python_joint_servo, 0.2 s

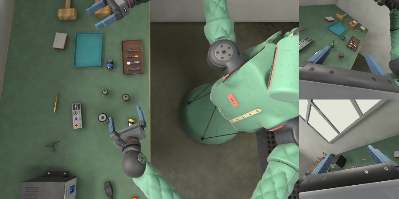R joints 75 123 -45 135 66 -32 -104, 482 -615 396, 99 -11 -7, -13 -89 -43, 110. L joints 99 18 -79 100 -44 48 -26, 607 -284 259, -36 -81 -46, -93 28 22, 110. Torso joints 461. Camera 603 -139 1079, -13 -16 -98, -79 61 1
right.servo_j([1.308, 2.155, -0.780, 2.349, 1.156, -0.561, -1.809])
right.gripper.move(0.110)
left.servo_j([1.729, 0.308, -1.381, 1.744, -0.760, 0.842, -0.452])
left.gripper.move(0.110)
torso.move(0.461)

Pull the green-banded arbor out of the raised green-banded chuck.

right.servo_j([1.309, 2.156, -0.782, 2.350, 1.154, -0.560, -1.808])
left.servo_j([1.782, 0.296, -1.461, 1.689, -0.673, 0.809, -0.491])
